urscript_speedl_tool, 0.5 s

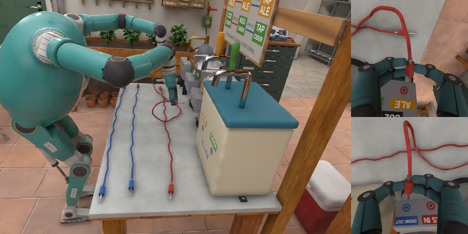R 31 476 962, 20 98 -1, 0 1 100, 10, tips 0 -16 129, 12 12 130, -12 11 130. L -22 475 1430, 20 98 6, -26 0 97, 11, tips 0 15 129, 12 -13 131, -12 -12 130. Base. Camera 1359, 4 49 87, 100 -8 0

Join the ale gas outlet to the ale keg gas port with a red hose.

speedl(in_tool([-0.032, 0.093, 0.005, -0.05, 0.00, -0.30]), a=5) # right
rq_move(255) # right
set_thumb([0.000, 0.000, 0.000]) # right
set_index([0.000, 0.000, 0.000]) # right
set_middle([0.000, 0.000, 0.000]) # right
speedl(in_tool([-0.045, -0.005, 0.008, 0.06, 0.00, 0.30]), a=5) # left
rq_move(255) # left
set_thumb([0.000, 0.000, 0.000]) # left
set_index([0.000, 0.000, 0.000]) # left
set_middle([0.000, 0.000, 0.000]) # left
set_base([0.000, 0.000, 0.000])
